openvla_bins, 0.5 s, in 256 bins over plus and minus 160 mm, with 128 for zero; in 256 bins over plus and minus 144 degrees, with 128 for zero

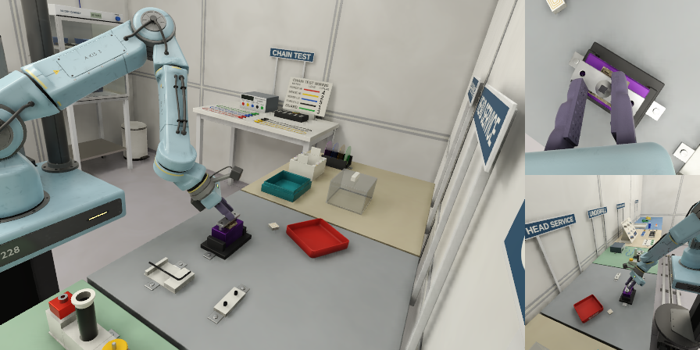R -84 99 781, 59 69 42, 17 40 -90, 25. Camera 498, 10 -91 -39

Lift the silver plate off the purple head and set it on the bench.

128 128 128 128 128 128 0
